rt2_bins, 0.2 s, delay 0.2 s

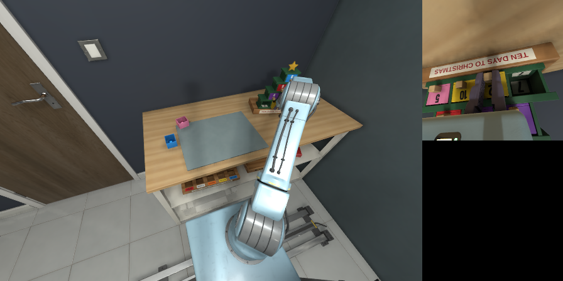R 611 -481 72, 46 -14 -88, 28 96 0, 14. Base. Camera 15 159 625, 63 -21 -75, -32 -95 0

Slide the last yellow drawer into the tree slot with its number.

0 133 126 128 128 128 128 255 128 128 128
